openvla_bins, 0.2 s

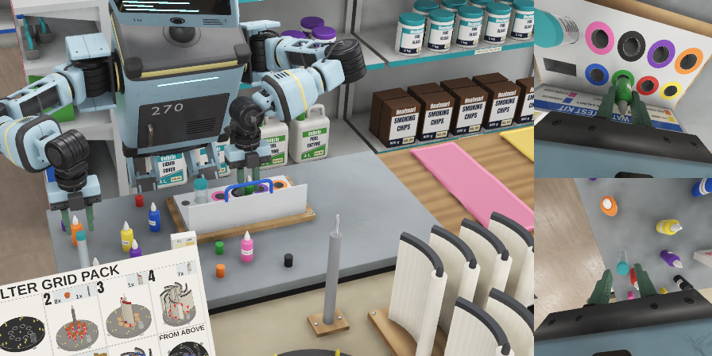R -433 113 1653, -2 83 55, 94 -18 30, 39. L -48 24 1868, 2 88 47, 94 -17 30, 26. Base. Camera 1142, 2 -83 -55

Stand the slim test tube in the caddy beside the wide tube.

127 133 131 128 128 128 91 128 129 129 128 128 128 50 128 128 128
